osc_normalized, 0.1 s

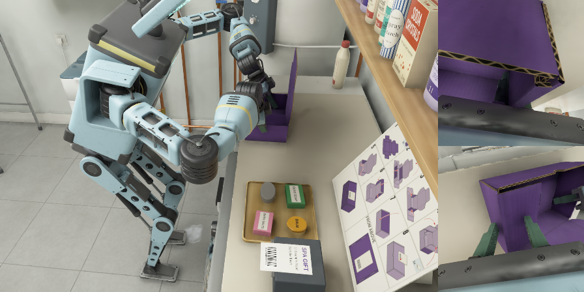R 494 -56 937, 24 49 -84, -11 87 48, 48. L 542 158 887, 54 -1 -84, 4 100 1, 9. Base. Camera 473 -1098 1631, -11 79 -61, 99 11 -3

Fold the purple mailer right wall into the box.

[-0.004, -0.005, -0.034, -0.125, -0.005, -0.038, 0.29, 0.000, 0.000, 0.000, 0.000, 0.000, 0.000, 0.92, 0.000, 0.000, 0.000]
